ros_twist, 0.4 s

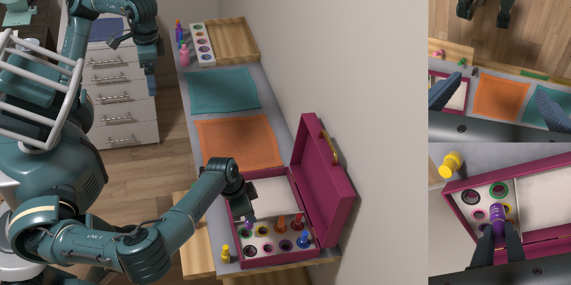R 532 -172 920, 38 0 -93, 0 100 0, 16. L 318 154 1155, 0 0 -100, 0 100 0, 110. Base. Camera 318 -872 1910, 12 70 -70, 99 -17 -1

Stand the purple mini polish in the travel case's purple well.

right_twist: {linear: {x: 0.169, y: -0.088, z: -0.004}, angular: {x: 0.00, y: 0.00, z: 0.00}}
right_gripper: {position: 0.010}
left_twist: {linear: {x: 0.000, y: 0.000, z: 0.000}, angular: {x: 0.00, y: 0.00, z: 0.00}}
left_gripper: {position: 0.110}
cmd_vel: {linear: {x: 0.000, y: 0.000}, angular: {z: 0.000}}
